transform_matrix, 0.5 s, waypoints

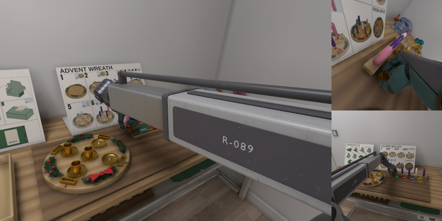R 799 -9 48, 1 0 -100, 24 -97 0, 23, tips 15 27 122, 24 66 122, 6 66 123, -8 30 71, -17 31 62. Base. Camera 126 280 493, 73 -53 -43, -54 -84 10
matrix: 0.970 0.243 0.009 0.799 0.243 -0.970 -0.001 -0.009 0.008 0.003 -1.000 0.048; gripper: 0.023; thumb: 0.015 0.027 0.122; index: 0.024 0.066 0.122; middle: 0.006 0.066 0.123; ring: -0.008 0.030 0.071; little: -0.017 0.031 0.062
base: 0.000 0.000 0.000

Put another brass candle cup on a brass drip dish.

matrix: 0.861 0.508 0.006 0.788 0.508 -0.861 0.008 0.000 0.009 -0.003 -1.000 0.102; gripper: 0.008; thumb: 0.016 0.039 0.119; index: 0.024 0.063 0.122; middle: 0.006 0.059 0.121; ring: -0.008 0.029 0.065; little: -0.017 0.031 0.058
